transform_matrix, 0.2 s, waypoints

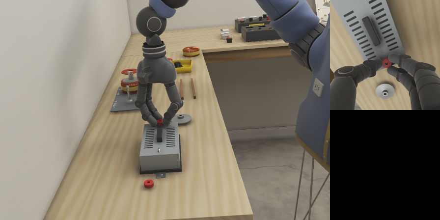R 656 10 75, 0 1 -100, 80 -60 0, 10, tips 0 -16 176, 15 16 178, -15 16 178. Camera 746 915 494, -10 -91 -40, -98 15 -9
matrix: 0.600 0.800 0.004 0.656 0.800 -0.600 0.009 0.010 0.009 -0.002 -1.000 0.075; gripper: 0.010; thumb: 0.000 -0.016 0.176; index: 0.015 0.016 0.178; middle: -0.015 0.016 0.178

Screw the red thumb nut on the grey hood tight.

matrix: 0.895 0.446 0.006 0.657 0.446 -0.895 0.007 0.011 0.008 -0.003 -1.000 0.074; gripper: 0.000; thumb: 0.000 -0.008 0.173; index: 0.015 0.010 0.175; middle: -0.015 0.008 0.175
